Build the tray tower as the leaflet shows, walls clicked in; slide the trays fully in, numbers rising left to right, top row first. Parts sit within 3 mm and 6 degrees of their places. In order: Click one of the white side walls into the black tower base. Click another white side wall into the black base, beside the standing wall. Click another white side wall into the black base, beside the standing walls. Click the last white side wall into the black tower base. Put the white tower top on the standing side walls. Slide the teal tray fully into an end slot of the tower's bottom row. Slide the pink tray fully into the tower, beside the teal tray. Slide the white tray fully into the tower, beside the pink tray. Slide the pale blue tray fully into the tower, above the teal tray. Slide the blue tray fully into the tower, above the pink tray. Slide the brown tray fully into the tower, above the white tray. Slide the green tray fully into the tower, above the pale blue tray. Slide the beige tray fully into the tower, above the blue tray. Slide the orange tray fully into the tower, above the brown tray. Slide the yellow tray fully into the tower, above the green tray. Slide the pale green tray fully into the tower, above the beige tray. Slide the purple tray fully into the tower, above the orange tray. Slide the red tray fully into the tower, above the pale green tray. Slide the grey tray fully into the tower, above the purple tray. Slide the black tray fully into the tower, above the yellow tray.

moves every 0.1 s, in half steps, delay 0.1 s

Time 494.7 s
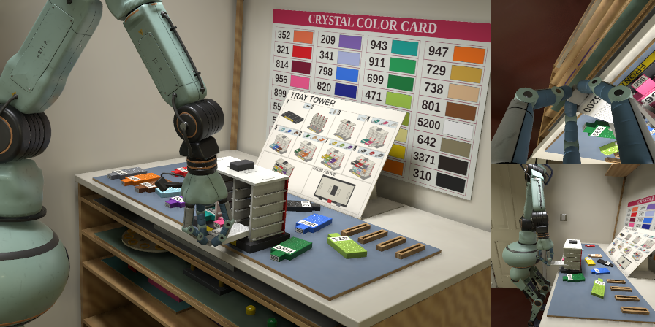C515 R487619543508599508571488570014t500490641i517505644m483505644e430490557

R524502533502510498500
R530502534504506499500
R529502528
R520502519502500498500
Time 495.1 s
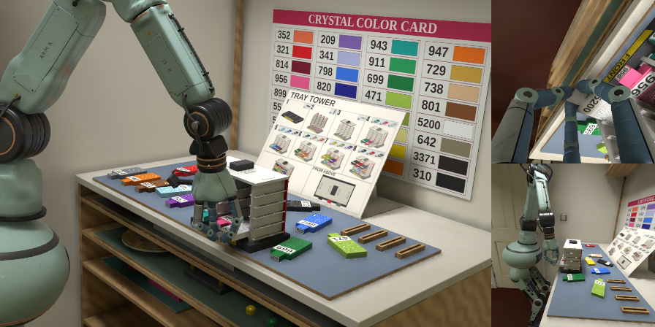C515 R493620550510599509575487565014t500490641i517505645m483505644e432491559

R509500507m527493484
hold
R500500500500500498500
hold
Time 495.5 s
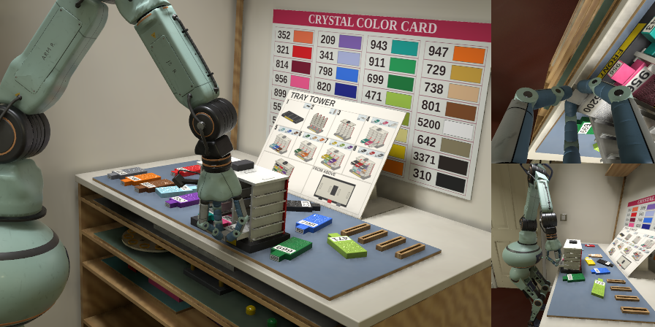C515 R495620551511599509575486565014t500490641i517505645m483505644e433491560

hold
R504500503t500503499i480492489m521494489
R505500505t500501500i492498497m508498497
R505500507t500499500i501501500m499501500
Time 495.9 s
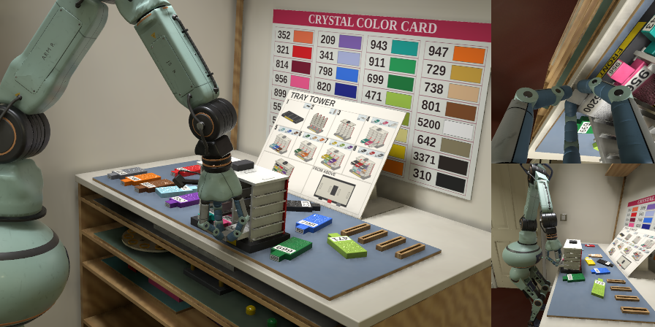C515 R495620552511599509575486565014t500490642i517505645m483505645e433491560

R505500505t500497500i502502500m497502500
R503500504t500495500i503503500m496502500
R502500500
R491500489
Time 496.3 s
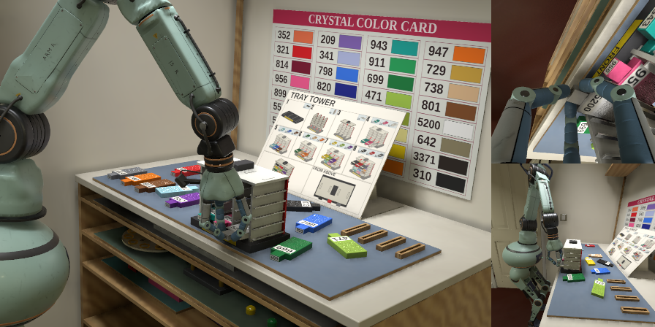C515 R496620553511599509574486565022t500486642i520507645m479507645e434492561

R481500477502500498500t500497501m500501500
R477500473503500496500t500495502i501502500m500502500
R479500473503500496500t500495502
R488500484t500494503i501503501m499503501
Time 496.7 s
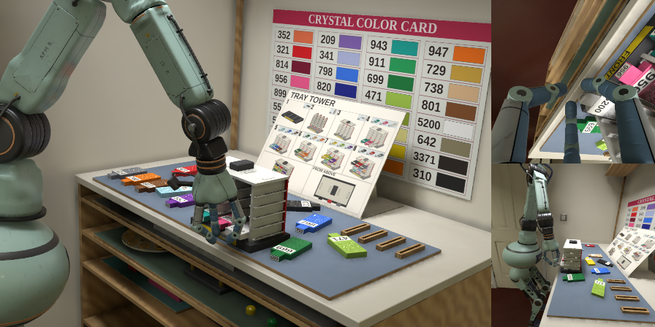C515 R492620548513599511574483565027t500481643i521509645m479509645e432491559

Rt500495502i501503501m499503501
R500502500t500495502m499503501
Ri501502501
R500500498
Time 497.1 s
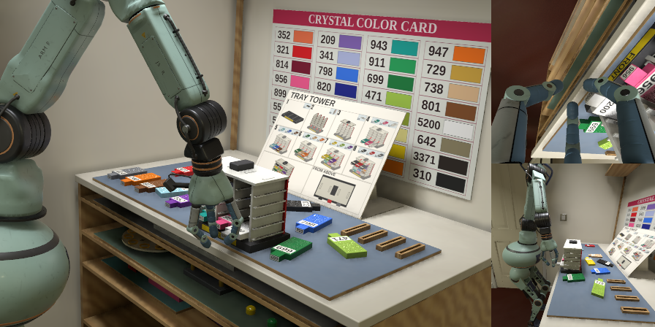C515 R491620547513598511574483565034t500475646i522512646m478512646e431490558

R510500489502500498500
R518502484
R525502493502500498500t500499500
R525500507
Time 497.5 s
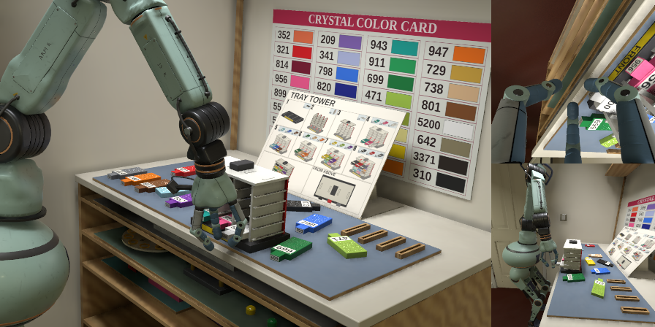C515 R494621545514598512574481565036t500474646i523513647m478513646e433491557

R524500517
R522500519
R516500514
R509500509
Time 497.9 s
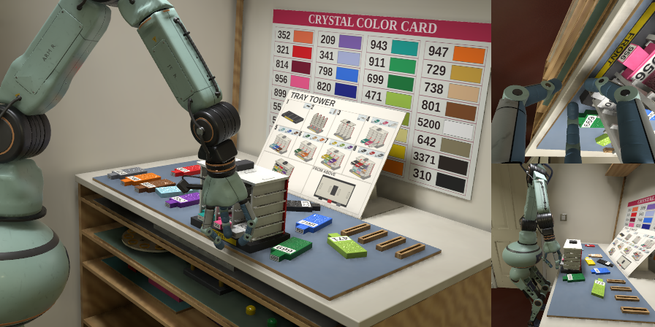C515 R499621548514598513574481565036t500473646i523513647m478513646e435493557

hold
R502500500
R502500500
Ri500502500
R500500500
R494496497500498500500
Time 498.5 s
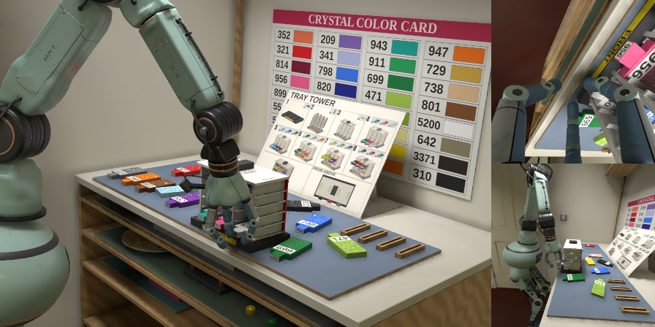C515 R500621549514598513574481565036t500473646i523512647m478513646e436493558

R484490498500494500500
R467480508496482497500
R449466521492468497500
R434450540490450497500i500499500
